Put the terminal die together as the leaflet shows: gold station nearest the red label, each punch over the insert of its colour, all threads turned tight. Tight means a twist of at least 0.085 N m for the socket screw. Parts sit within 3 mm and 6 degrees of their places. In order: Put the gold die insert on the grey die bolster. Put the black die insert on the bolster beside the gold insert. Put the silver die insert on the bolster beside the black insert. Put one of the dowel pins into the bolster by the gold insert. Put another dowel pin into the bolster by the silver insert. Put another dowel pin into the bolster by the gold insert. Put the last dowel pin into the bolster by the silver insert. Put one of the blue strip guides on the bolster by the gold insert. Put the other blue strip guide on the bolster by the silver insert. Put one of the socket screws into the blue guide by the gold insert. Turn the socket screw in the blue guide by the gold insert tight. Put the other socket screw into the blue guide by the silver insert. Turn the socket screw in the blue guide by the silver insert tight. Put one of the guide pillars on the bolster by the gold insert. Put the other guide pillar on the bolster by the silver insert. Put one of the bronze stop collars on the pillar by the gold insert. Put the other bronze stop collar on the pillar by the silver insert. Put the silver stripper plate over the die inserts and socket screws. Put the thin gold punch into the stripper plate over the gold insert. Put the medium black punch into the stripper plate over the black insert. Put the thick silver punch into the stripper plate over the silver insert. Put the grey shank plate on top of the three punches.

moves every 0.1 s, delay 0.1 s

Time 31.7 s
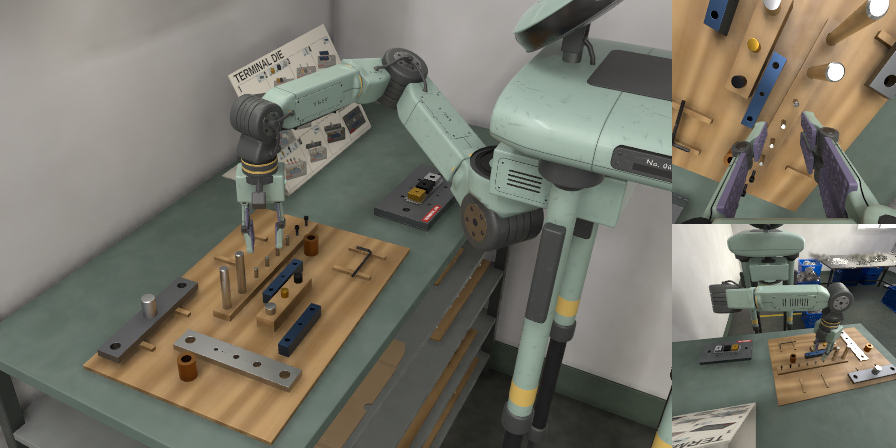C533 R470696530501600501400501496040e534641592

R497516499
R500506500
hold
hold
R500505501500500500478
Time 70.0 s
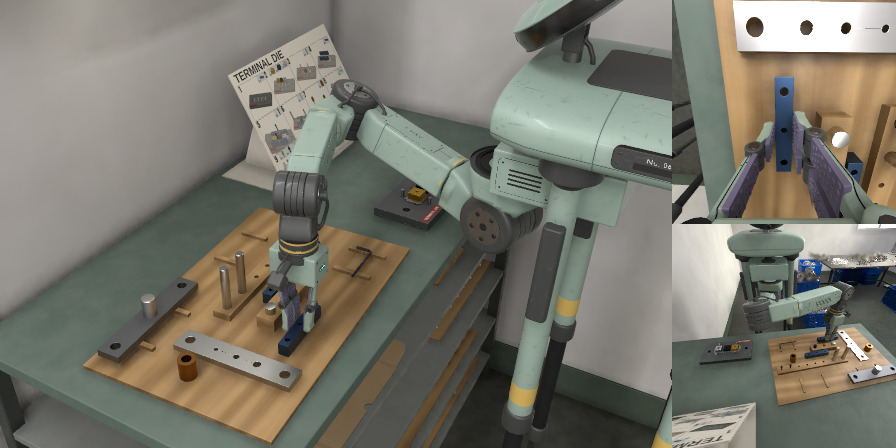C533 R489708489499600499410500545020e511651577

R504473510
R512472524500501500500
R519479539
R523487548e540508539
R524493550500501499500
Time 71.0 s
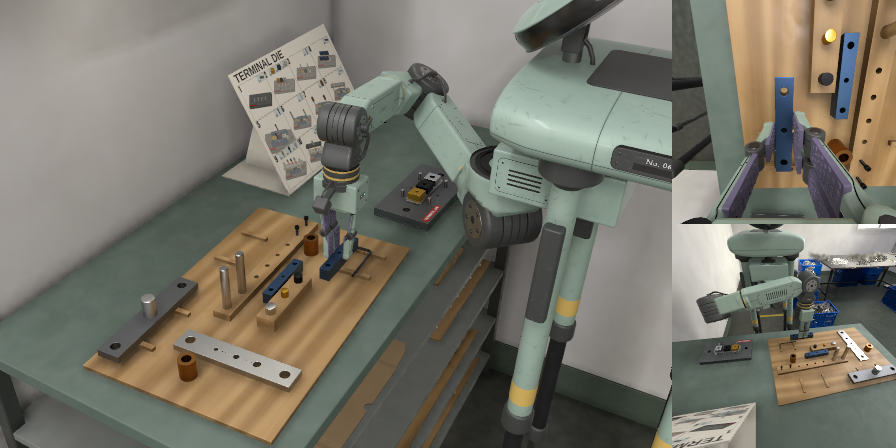C533 R508695527499600499412500547020e548652603

R525495551500501499500e577494509
R525495551501501499500e574500505
R524495549e570500498
R524496550500501500500e570497490
R524495550500502500500e565496485
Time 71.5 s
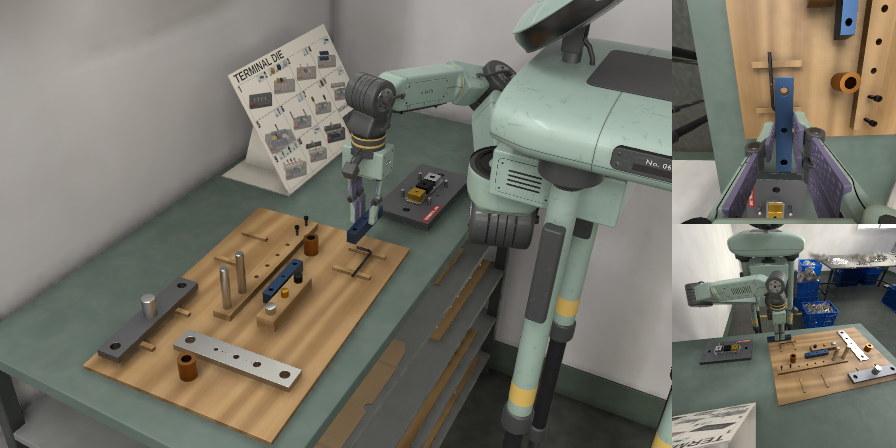C533 R521693554499600499413500548020e588653608

R524495551e562494480
R524495550e554491476
R524495550501501499500e546493477
R524494550e539492477
R524495551501501500500e533494478
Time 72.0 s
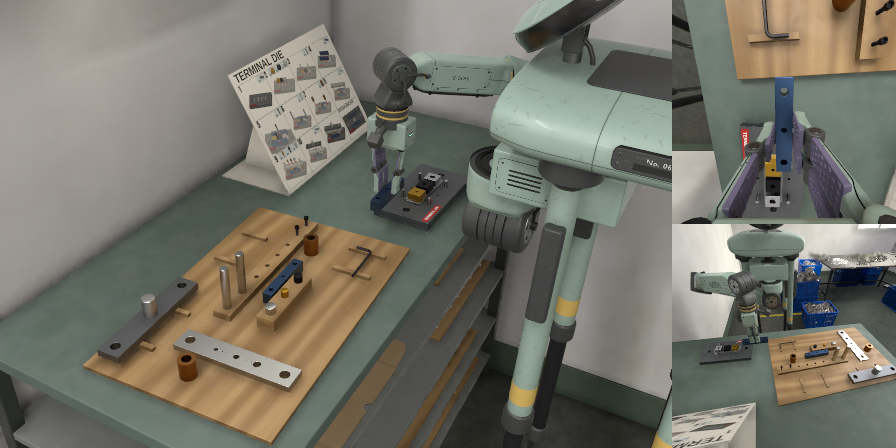C533 R534691580500600499414500550020e618650598

R523495550500501500500e525501484
R523495549500501500500e519498485
R522498548e516493485
R518506538501501500500e511499491
R513516528e508508497
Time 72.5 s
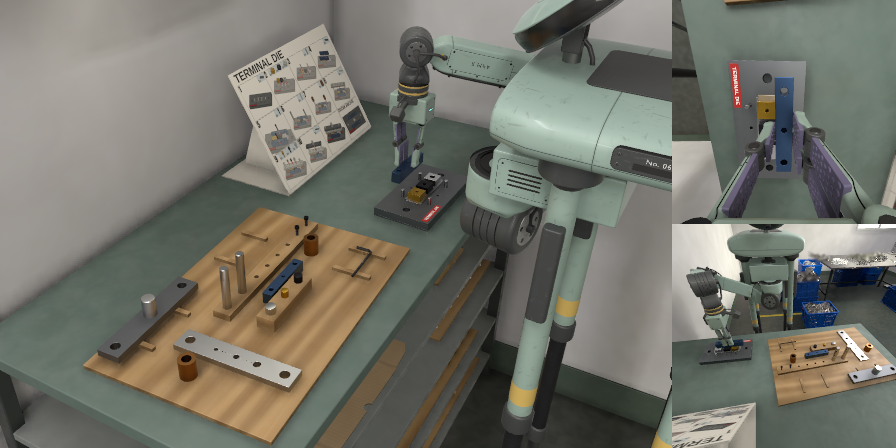C533 R546690606500600498414500552020e632649588

R506521516
R502520506
R500512500
hold
hold
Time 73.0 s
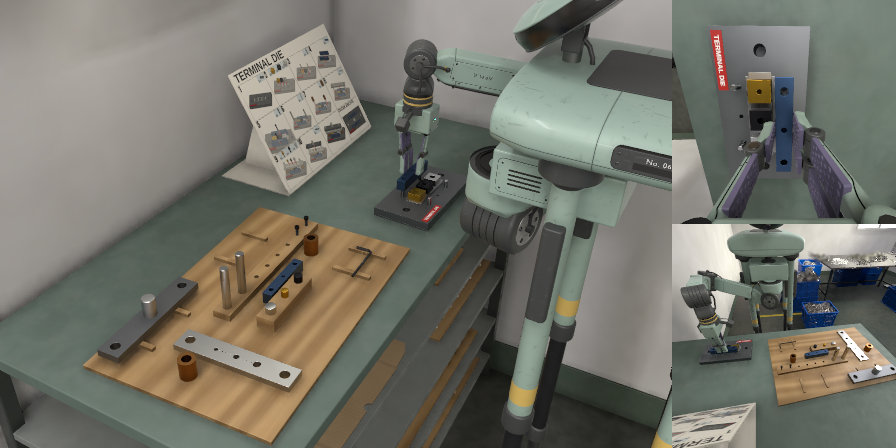C533 R549699611500600499415500552020e635653588

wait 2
R499501500
R499503500500501500500
R500505500
R500506500
R500508500
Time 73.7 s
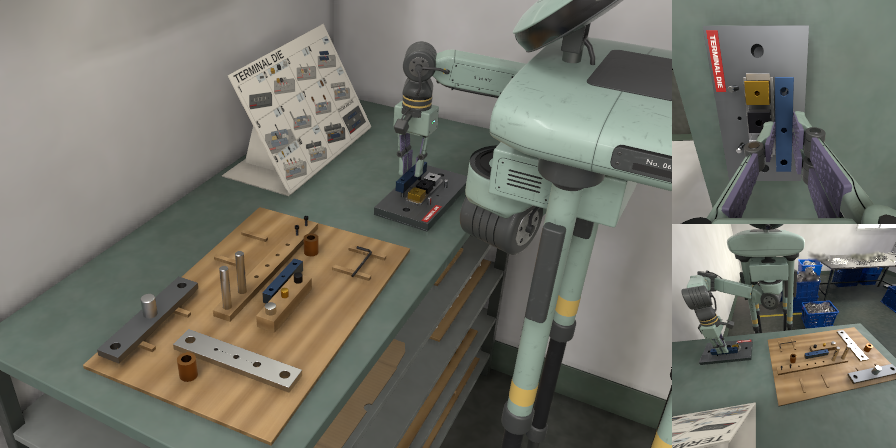C533 R548701611500600499415500553020e635654588

R500508499
R500505499
hold
hold
hold
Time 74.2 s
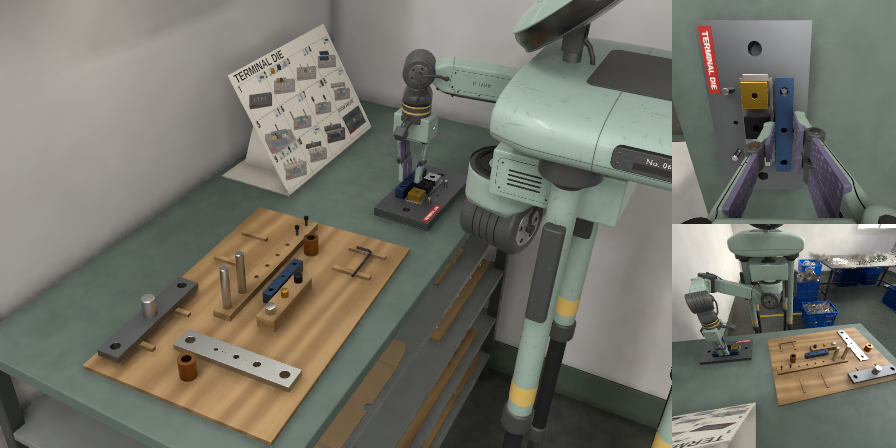C533 R548704611500600499415500553020e635656588

hold
hold
R501498500
hold
hold
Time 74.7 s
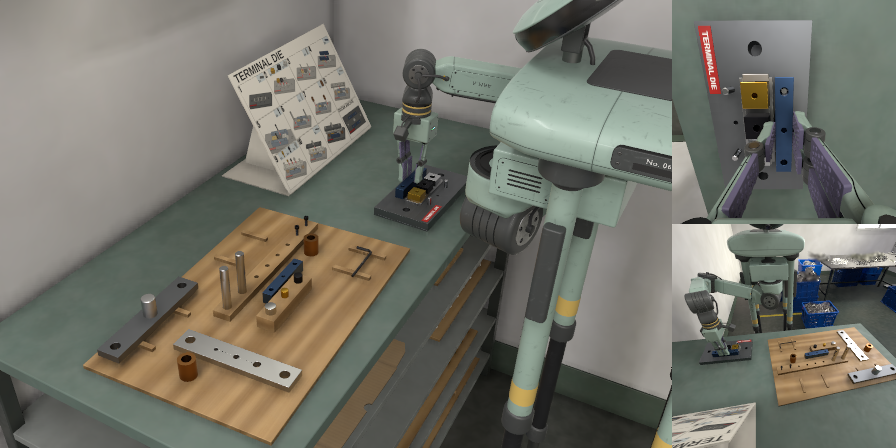C533 R549704611500600499415500553020e635656588

hold
R500500500501500500510
hold
hold
hold
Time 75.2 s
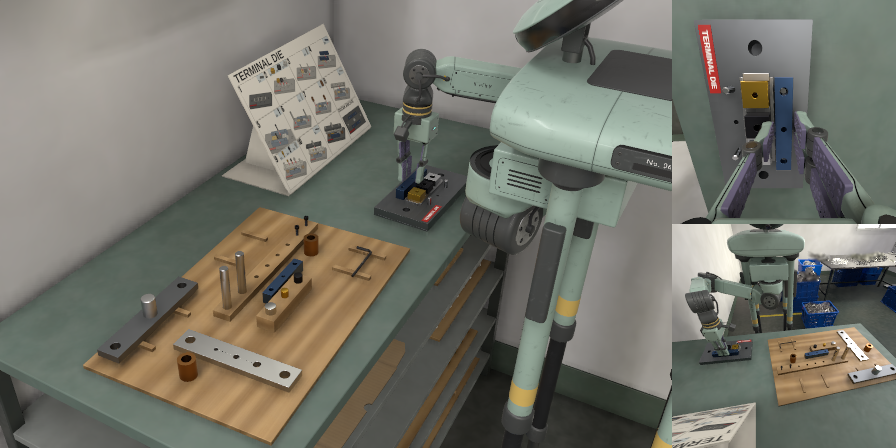C533 R549704611500600500415500553027e635656588

R499493499
R498479497
R490473487
R479478473499499500500
R470487463
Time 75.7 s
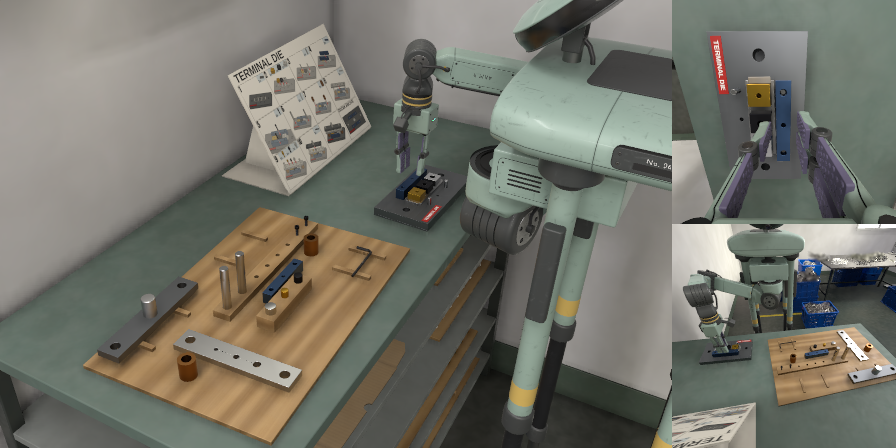C533 R548698610500600500415500553030e634652588

R466495458500498500500
R466500457
R466501457500498500500e467482512
R466501457e463484513
R466501456499499500500e457497519
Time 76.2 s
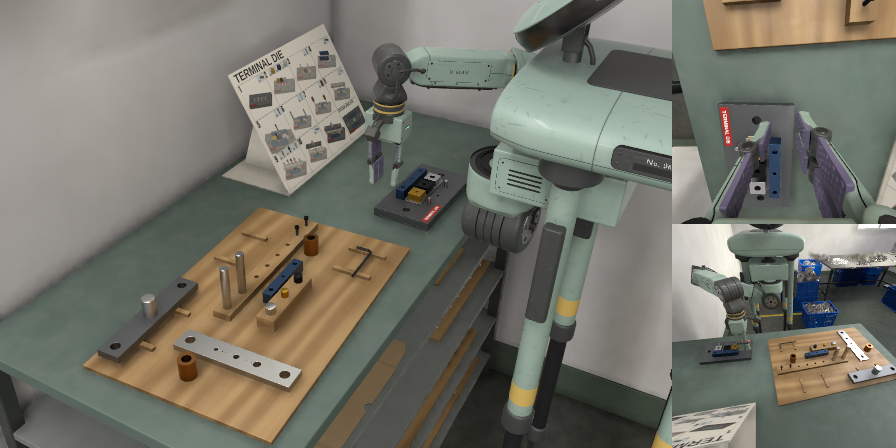C533 R530694588500600500414500550030e619643594

R465501456e451502521
R466501458499499501500e447508520
R467501458500498501500e446500513
R466501456e440501510
R465501456500499500500e437501506
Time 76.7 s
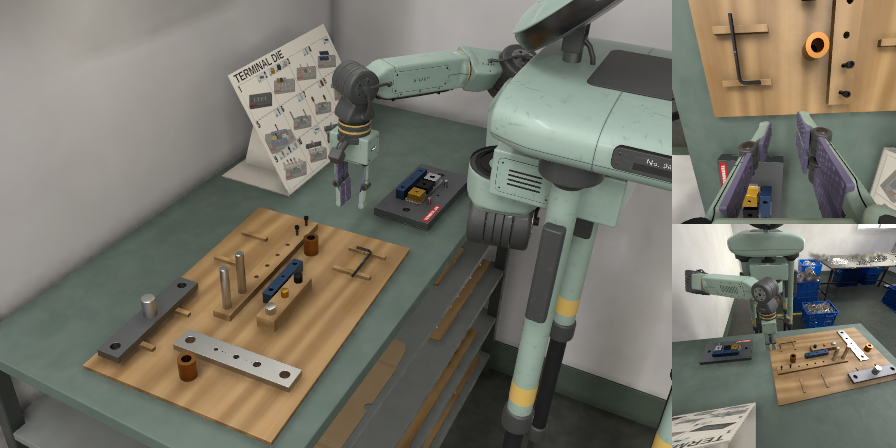C533 R512694565500600500412500548030e593642603

R466501458499499500500e439500500
R465501457499498500500e436505497
R466500457500498501500e439503492
R467504459
R469509462500499501500e448505486
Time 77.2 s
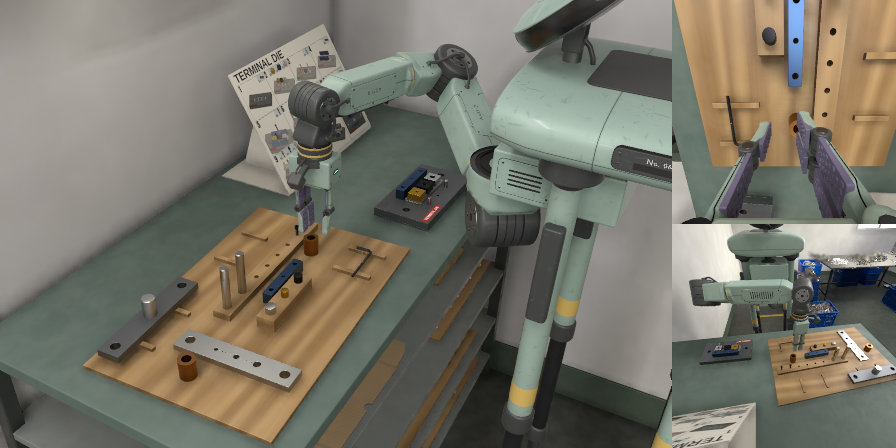C533 R494695542501600500411501546030e559642603

R477517471e457519491
R487523484e475521497
R496520495
hold
R500502500
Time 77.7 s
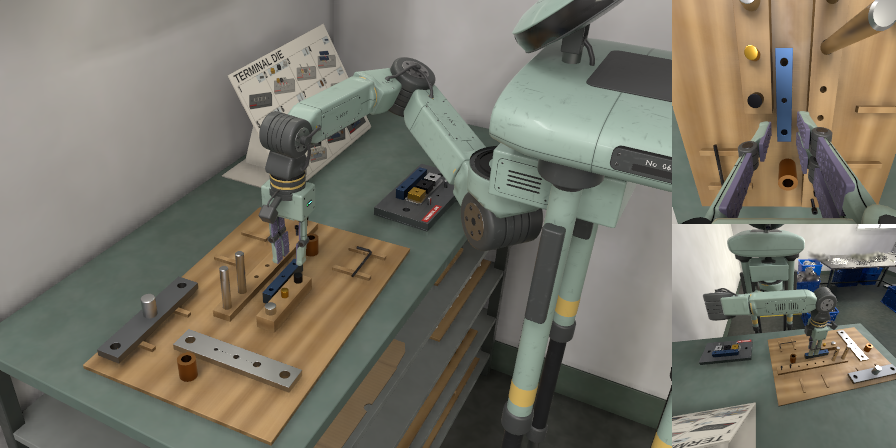C533 R483703530500600501411500545030e541648599

hold
hold
R500504501500499500500
R500508501
R499511501
R499510500499500500500
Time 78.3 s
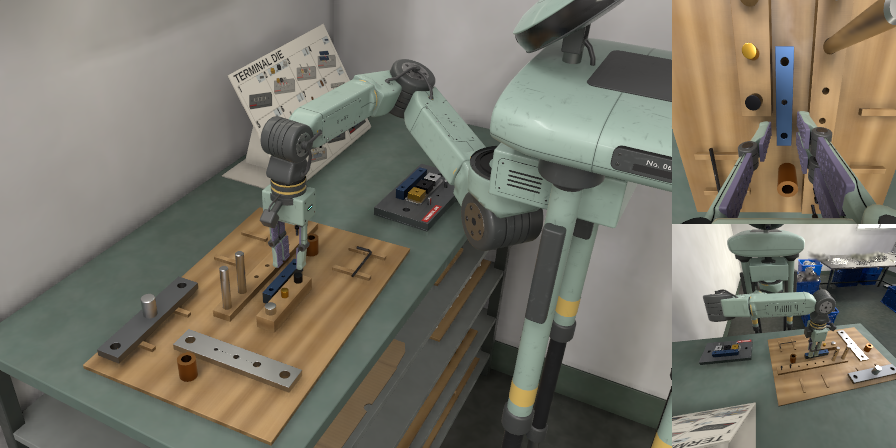C533 R483705530500600500410500544030e541649599

R500507500
hold
hold
hold
R500499500500500500479
hold
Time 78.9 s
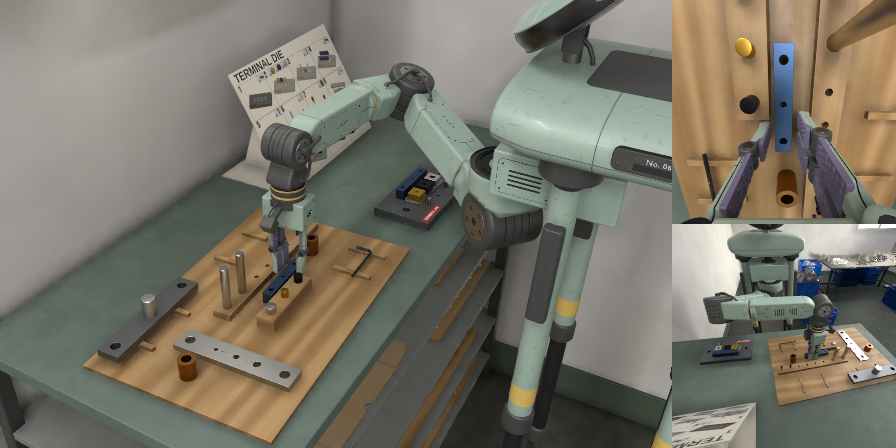C533 R483708530500600499410500544030e541651600

R500500500
hold
hold
hold
R501492501
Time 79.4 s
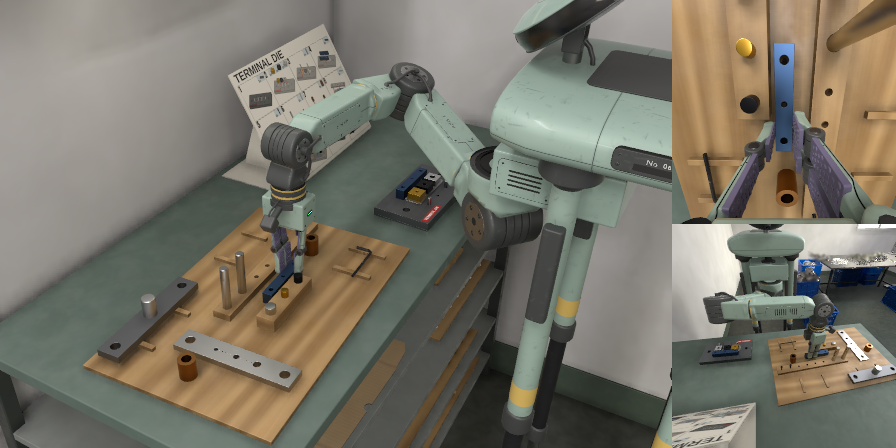C533 R483708530500600499410500544020e541651600

R503477503
R510465510
R522462521500501500500
R532472531
R538485536500501500500
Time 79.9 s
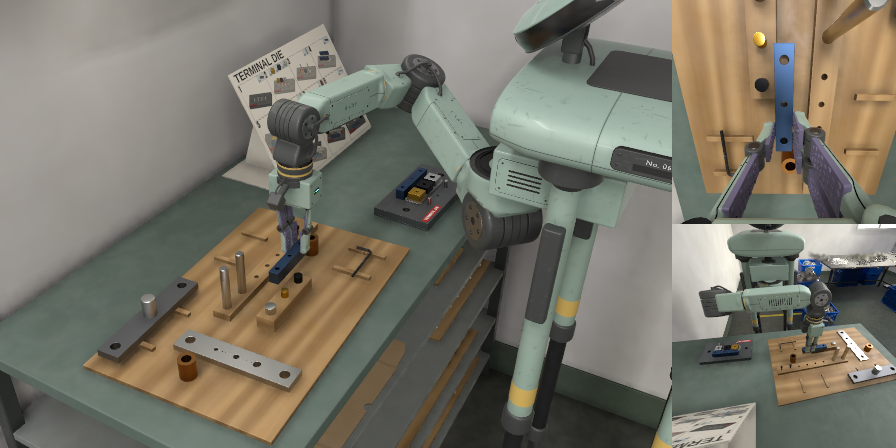C533 R488696535500600500411500545020e548646601

R541494539500502500500
R542497540
R543497541e570505505
R543497541499501499500e573501498
R542497539500502499500e571496490
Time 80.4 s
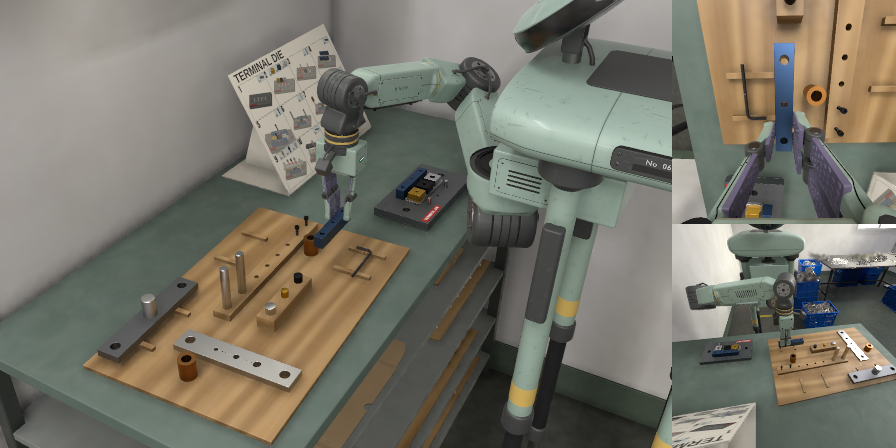C533 R507692553500600500411500547020e580651608

R542497540500502500500e573495482
R541497540e569498478
R542497541500501500500e565501474
R542497540500502499500e558498470
R542497540e554494465
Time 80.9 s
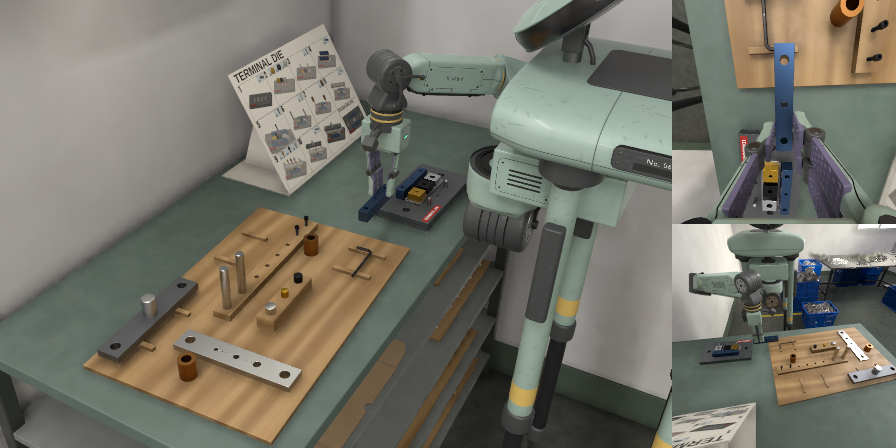C533 R531691576500600500413500549020e617650599

R542496540500501500500e546499466
R542496540500501500500e541497465
R541497540500502500500e533498468
R541497539e527493468
R538503536e522498474
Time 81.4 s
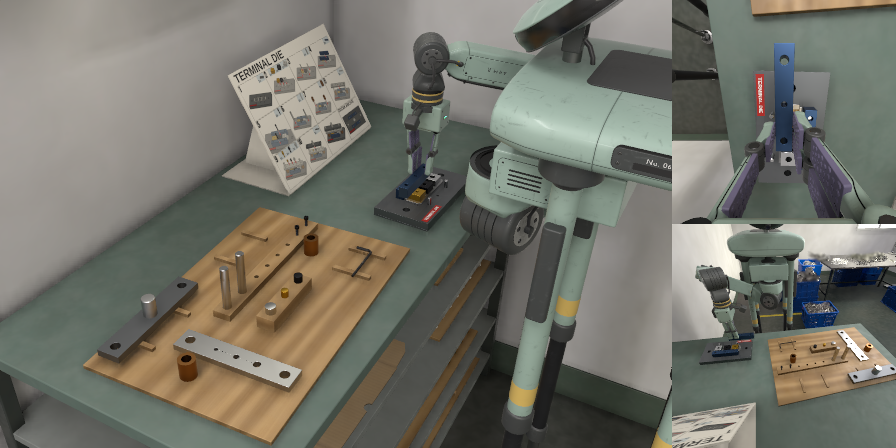C533 R553690596500600499414500551020e640649581

R529512528500501500500
R518520518
R508522509
R502517502
R500508500
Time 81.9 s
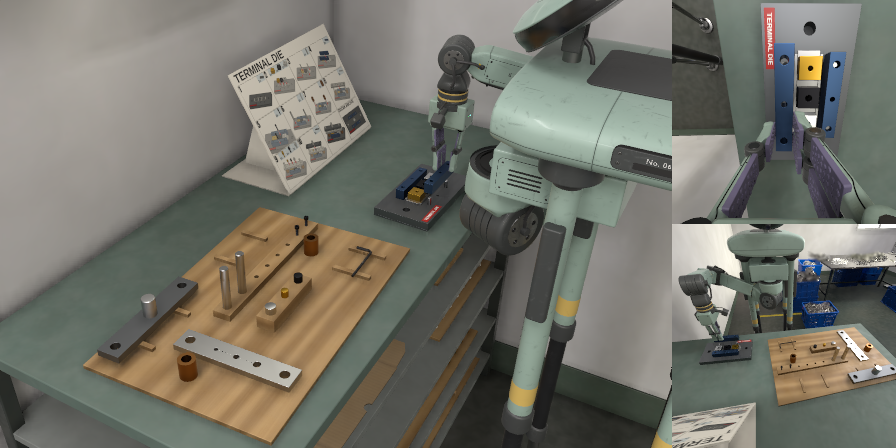C533 R567697609500600499415500552020e648653573

hold
hold
R499501500
R498503500
R499505500
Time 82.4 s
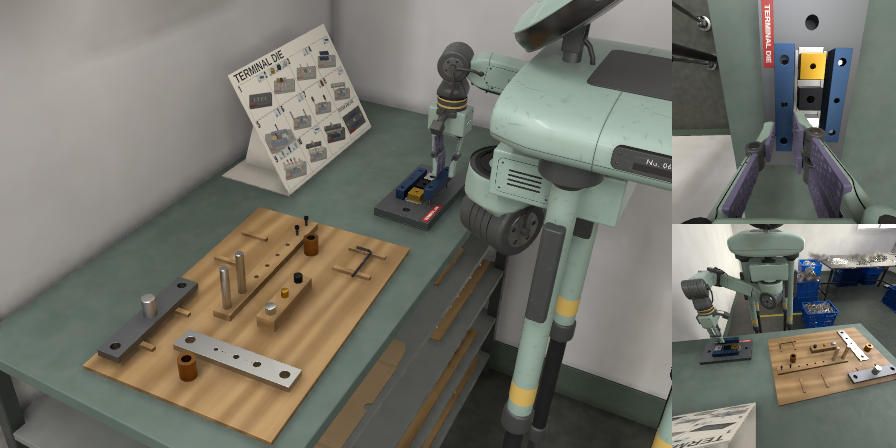C533 R567700609500600500415500552020e648654573

R500505500
R500507500
R500508500
R500505500
hold
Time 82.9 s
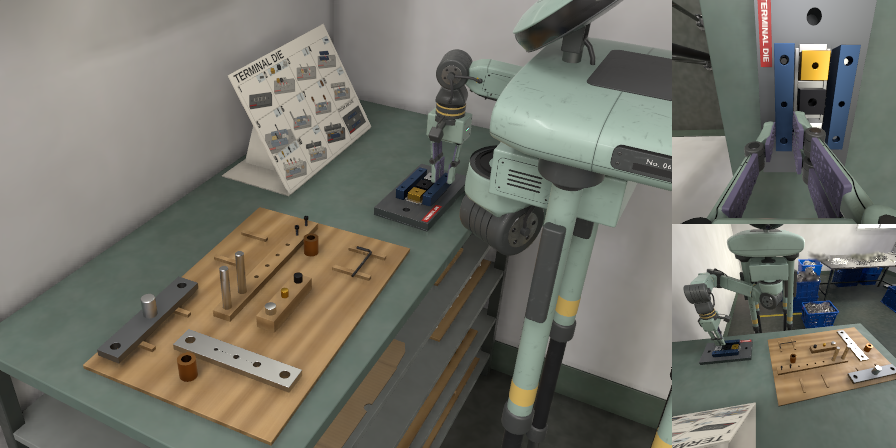C533 R567704609500600500415500552020e648656574

R500499499
hold
R500499500
hold
R500500500500500500510
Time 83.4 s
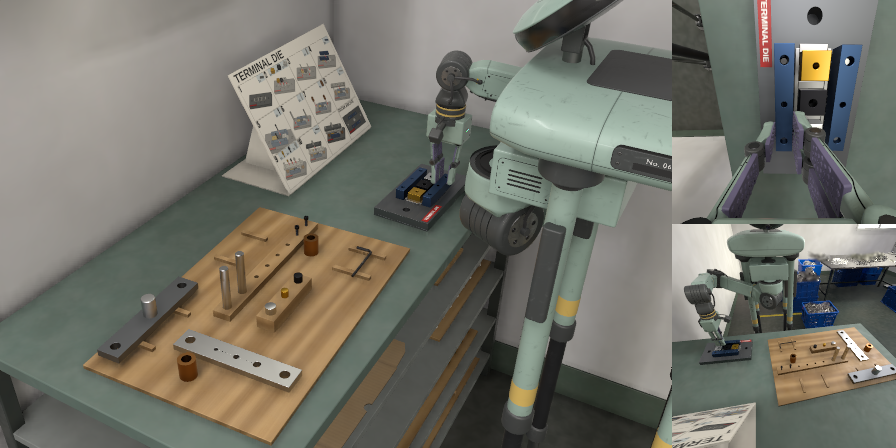C533 R567704609500600500415500552020e649657574

hold
hold
hold
R499492499
R496479498
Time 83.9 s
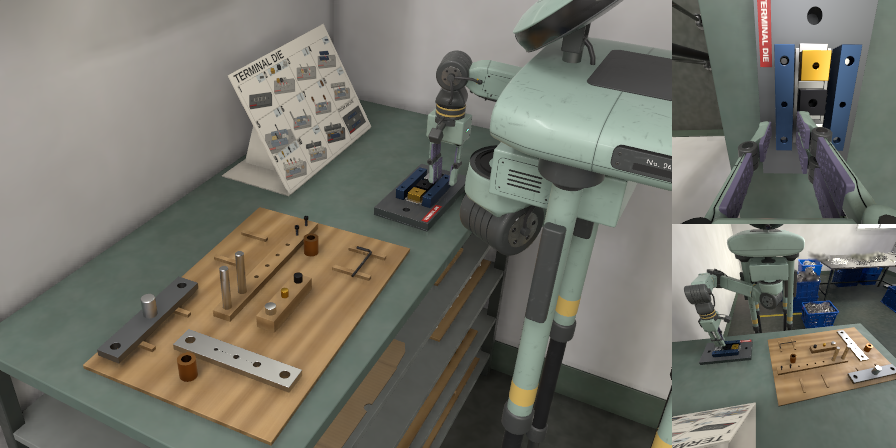C533 R567704609500600500415500552030e649657574

R486472492500497500500
R470477483500494500500
R458487477500491499500e473481523
R453495474500490500500e468482525
R453499473500490500500
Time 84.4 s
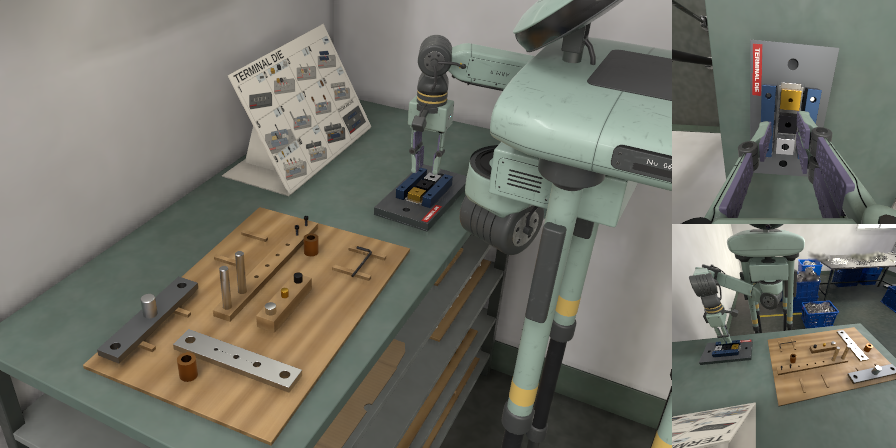C533 R553694602501600500410501544030e641649580

R452500472500489501500
R451500472500489501500
R452500473499490501500
R452500473499490501500e449497526
R451500473500490501500e445505527
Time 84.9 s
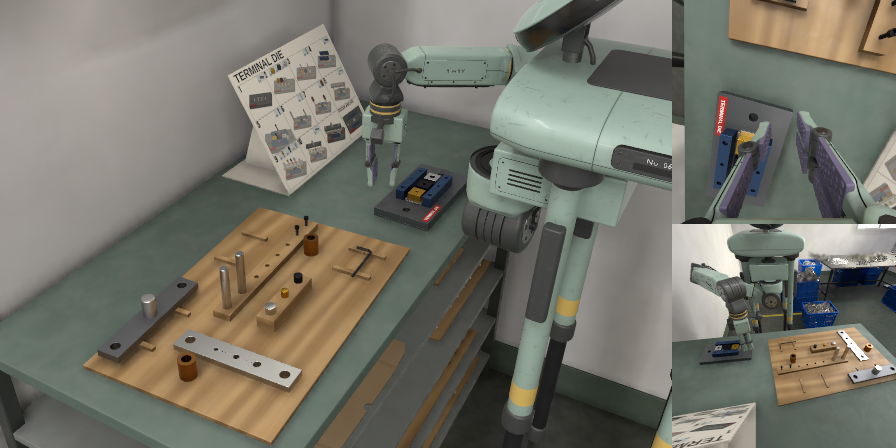C533 R527693587501600500403501526030e619641594

R451500473500490501500
R453500473500490501500
R452499472500489501500e441502512
R451499472500489501500e437510511
R454504475500490500500e442509506
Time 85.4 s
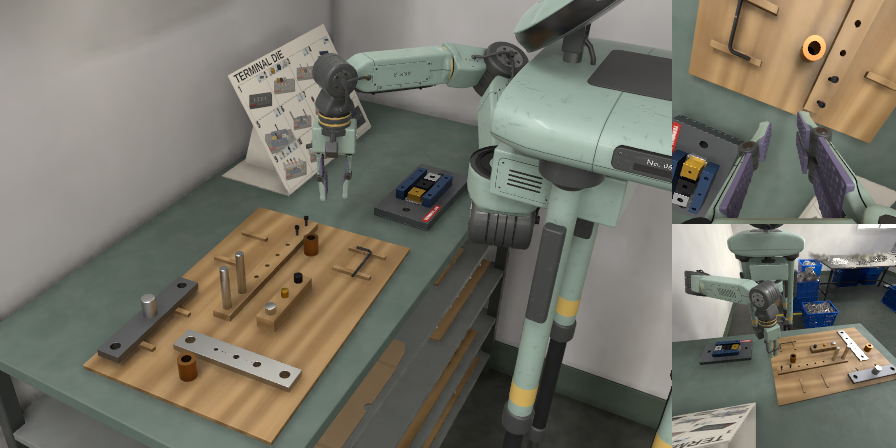C533 R502693573500600500400500507030e589641604

R458509476500491500500
R467516481500493501500
R482522490
R494519497499499501500
R499510500
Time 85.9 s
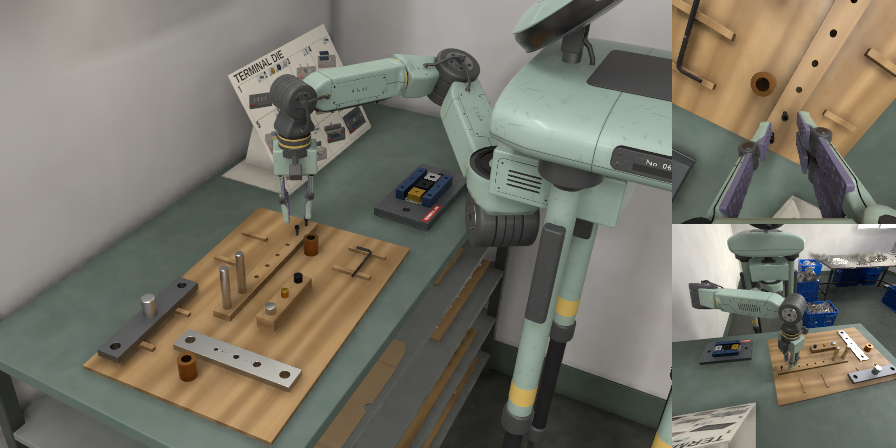C533 R485701563501600500400501495030e565645605

hold
hold
R501500500
R501504500500500500488
R500512500501499501500
R500514500
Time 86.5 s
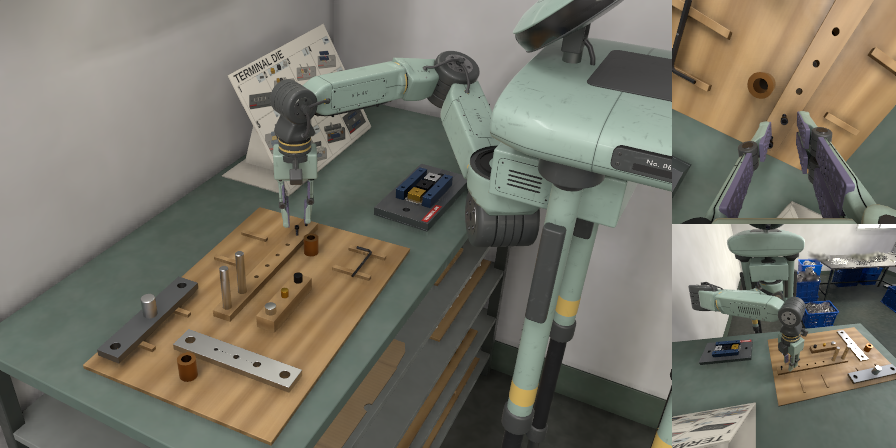C533 R485702563500600500400500495030e565647606

hold
hold
hold
hold
hold
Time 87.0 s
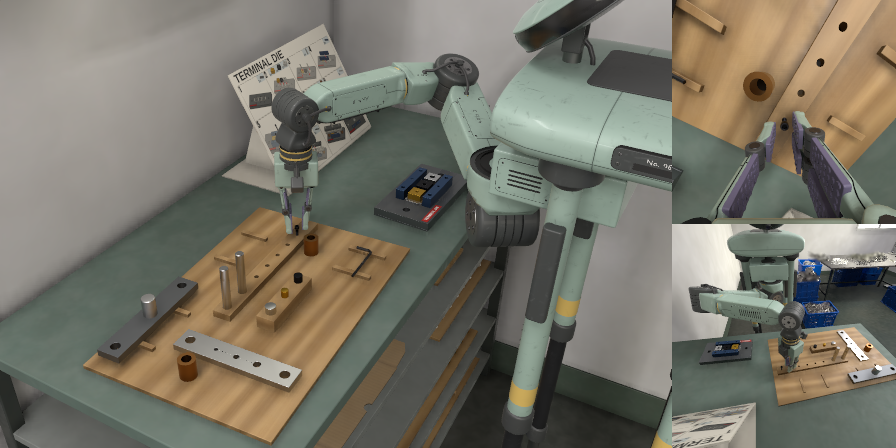C533 R485706563499600500400499494018e565648606

hold
R500500500500500500482
hold
hold
hold
hold
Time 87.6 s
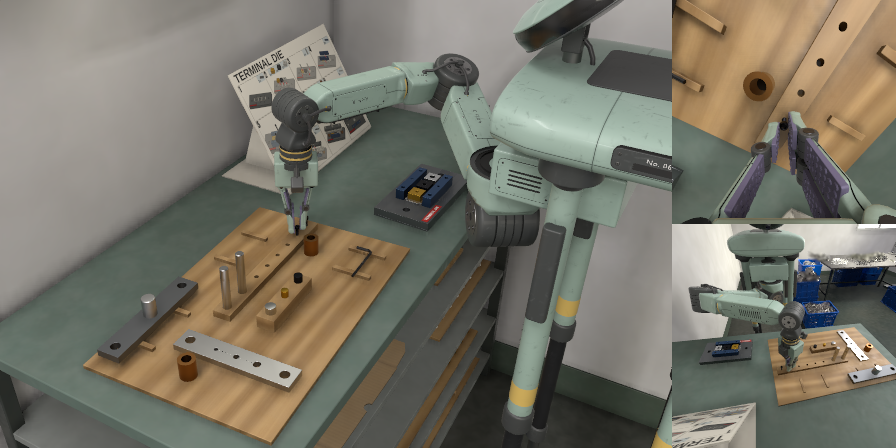C533 R485706563499600500400499494009e565648606

hold
R500493500
R500479501
R507469506500498500500
R518468514500493499500
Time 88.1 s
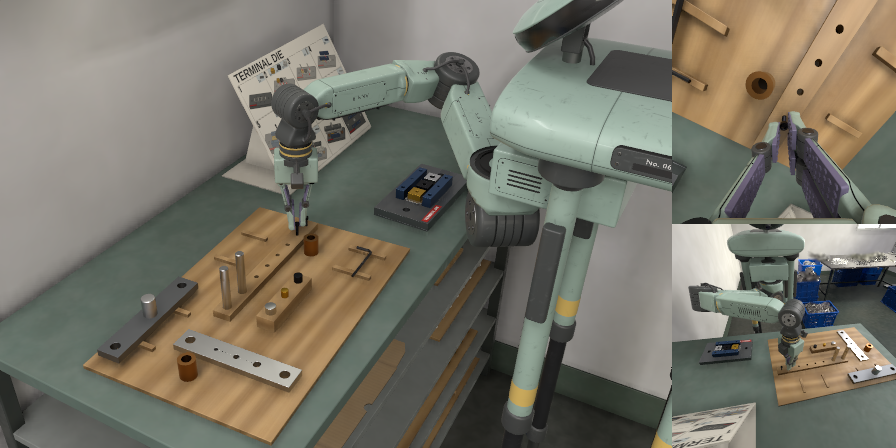C533 R485702564499600500400499494009e565647606

R530475523500488500500
R538486530500485500500
R542493534500483499500
R543495535500483499500e552507498
R543495534500483499500e553500492
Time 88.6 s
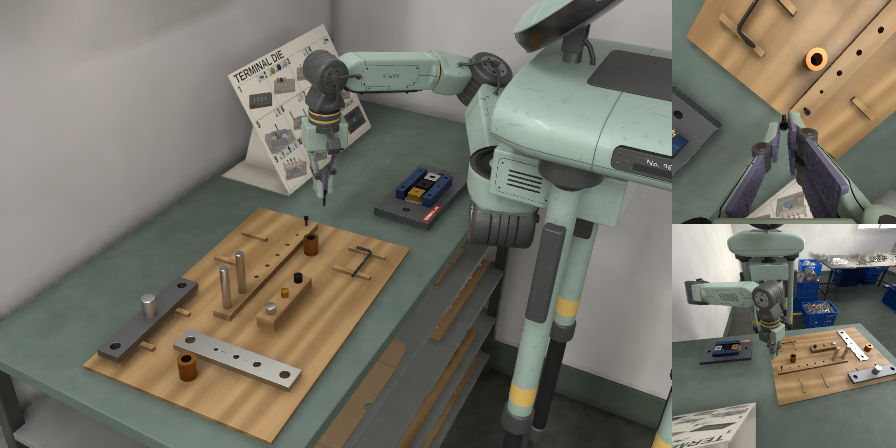C533 R501691576499600500404499473009e584649607

R545494535500482499500e555496487
R544495534500482499500e550499485
R543495534501482499500e548498482
R543495534501483499500e545496479
R543494534500483500500e543494476
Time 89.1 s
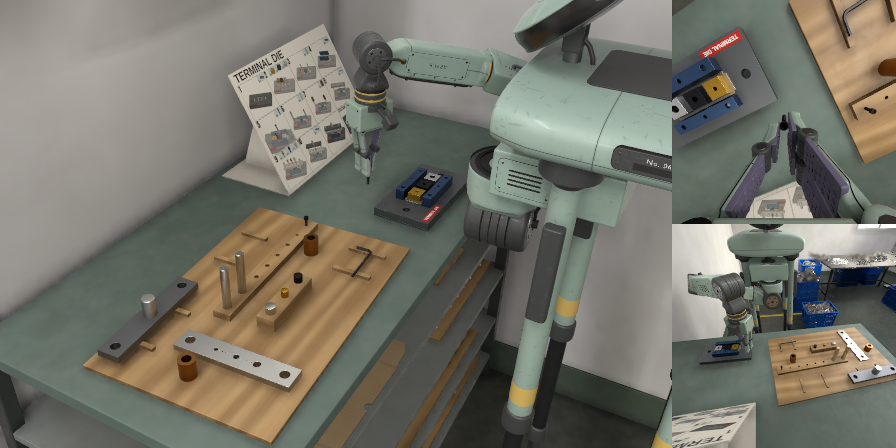C533 R524688594499600500417499444009e612649600

R542495533500483500500e536501479
R541497533500483499500e529508484
R532504526501486499500e523503485
R520514516501491499500e517500488
R508521506e509504495
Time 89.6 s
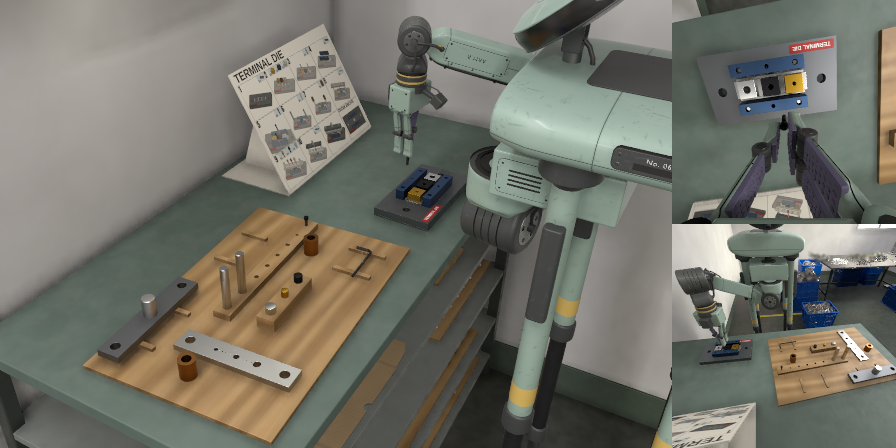C533 R545687611499600499437499422009e631650590

R502522502500499500500e504510500
R500517500e503508500
hold
hold
hold
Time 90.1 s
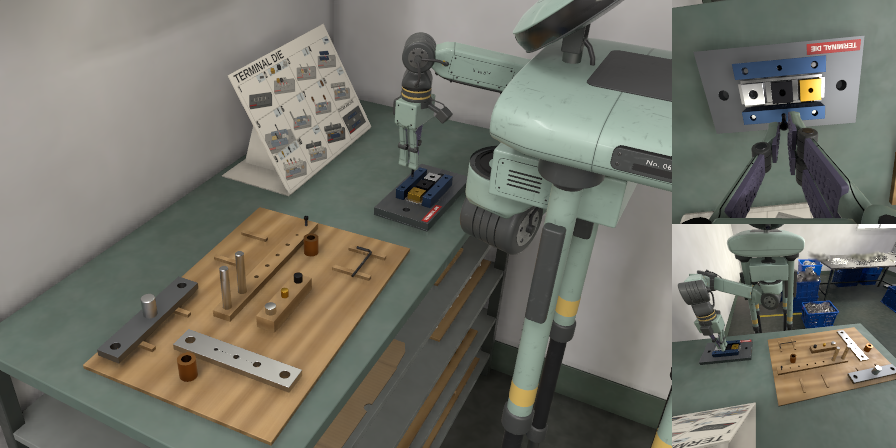C533 R548695612499600500440499420009e633653588

hold
R499503500
R499506501501500499500
R500509501
R500511500
R500514500
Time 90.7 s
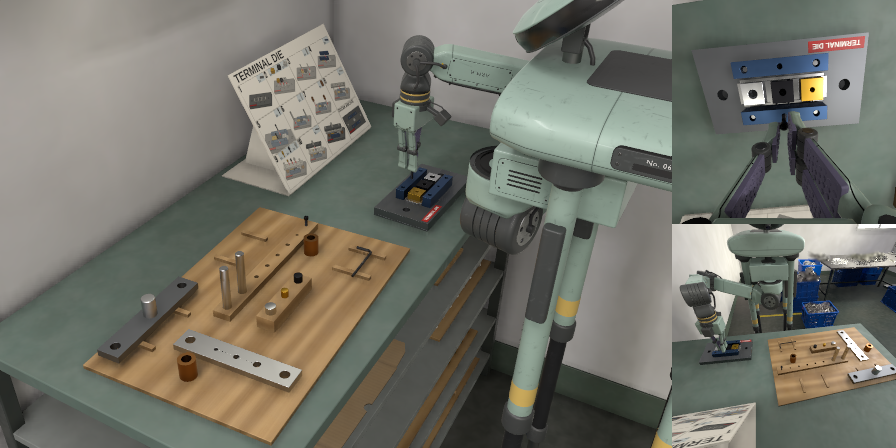C533 R547698612500600501440501420009e633653589

R500516500
R500511500
R500504500
R500500500
hold
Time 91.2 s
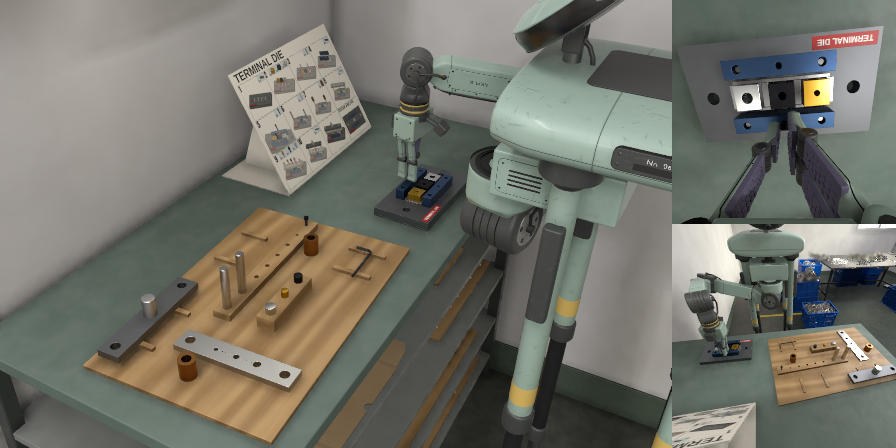C533 R547703612500600501440501420009e634656589

R500500500500504500500
R501500501500523500500
R502500501500544500500
R502500501500555500500
R503500501500557500500e501477490
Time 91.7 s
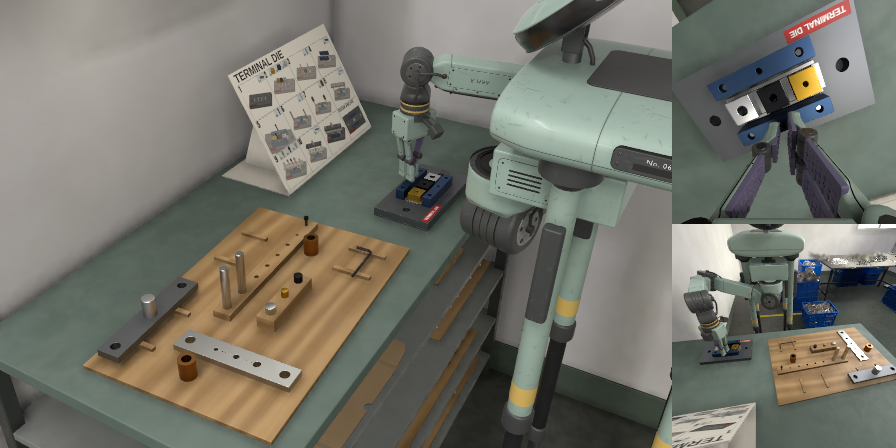C533 R548703613500600501412501452009e634653588

R503500500500557500500
R503500500500557500500e502492495
R503500499500557500500
R502500498500557500500e502502499
R502500498500558500500
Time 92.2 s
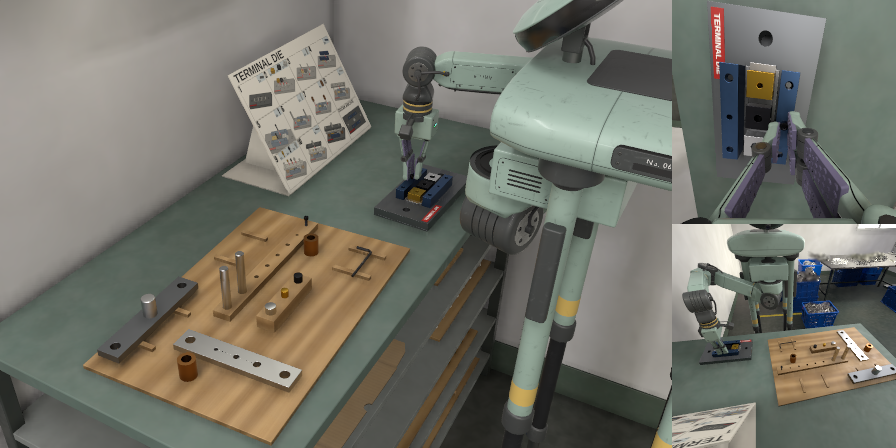C533 R550703613500600500414500551009e635645584

R501500498500558500500e502501499
R501500497500557500500e501499499
R500500497500558500500e502502500
R500500497500558500500e501500499
R499500497500558500500e502506501
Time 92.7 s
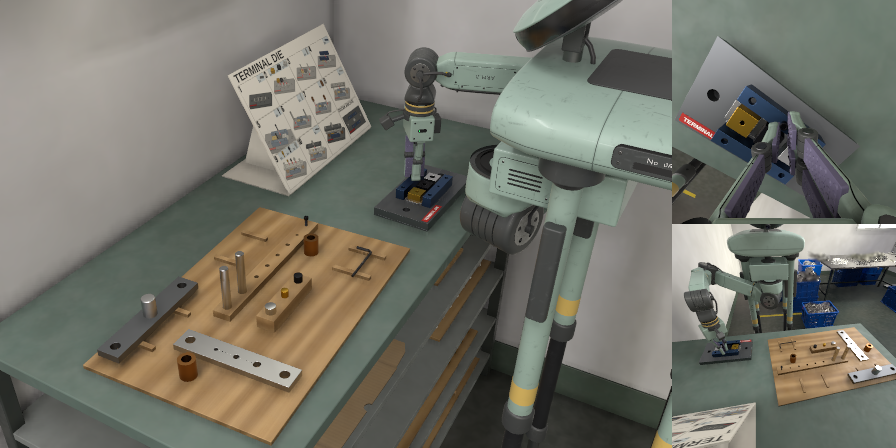C533 R550703611500600500501500600009e636645583

R498500497500557500500e500500500
R498500498500557500500e500502501
R497500498500558500500e499496499
R497500499500557500500e499502502
R497500499500558500500e499497500
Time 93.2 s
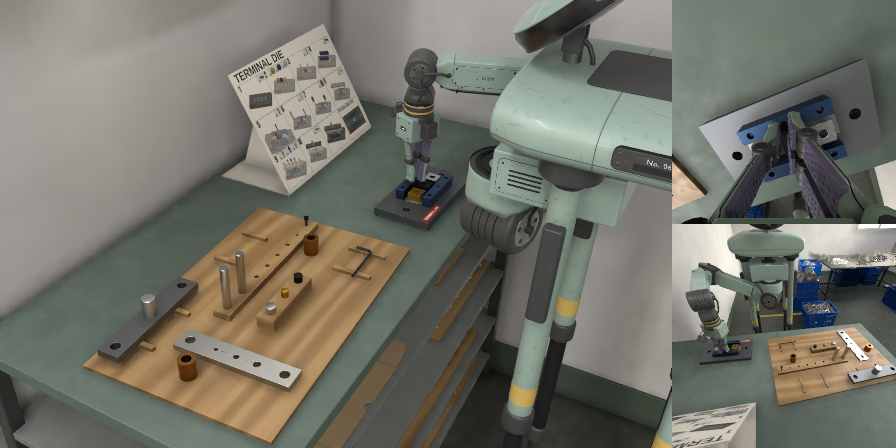C533 R550703610500600499587500549009e636645583

R497500500500557500500e499501502
R497500501501557500500e498501502
R497500501501558500500e498504503
R497500502500557500500e498499501
R497500502500557500500e499500502
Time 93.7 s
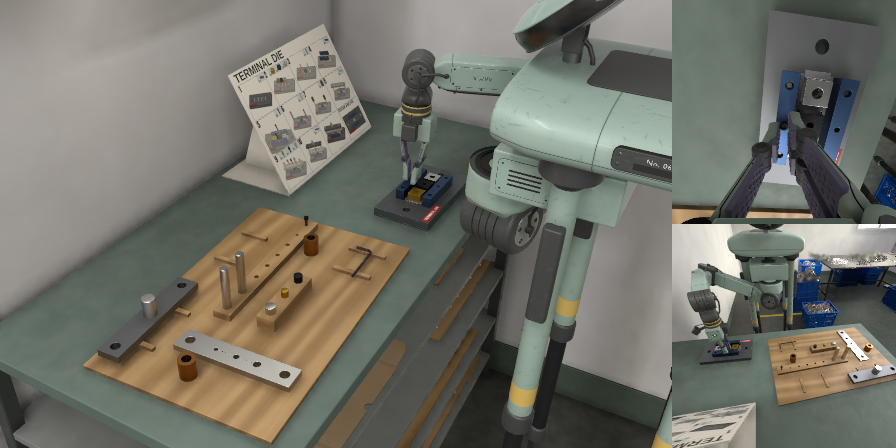C533 R548703610500600500586500450009e635646584

R498500503500557500500
R499500503500553500500e497485495
R499500502501534500500
R500500501501514500500
hold
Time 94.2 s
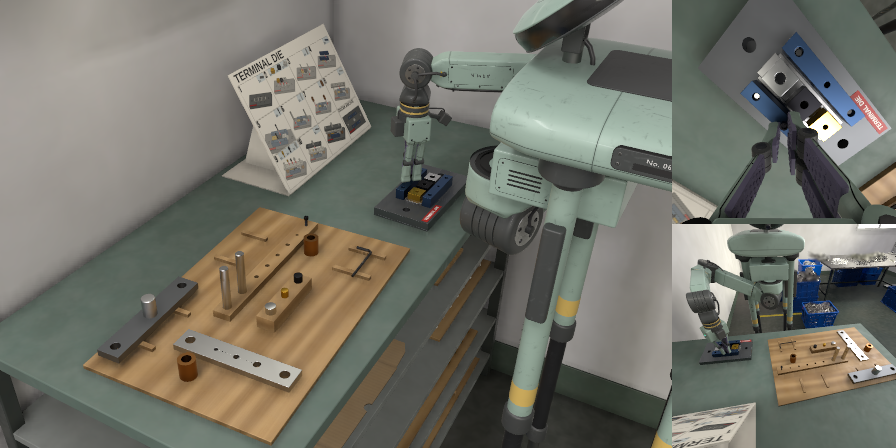C533 R547703611500600501522500403009e633641583

hold
R500500500500499500510
R500500500500499500507
hold
hold
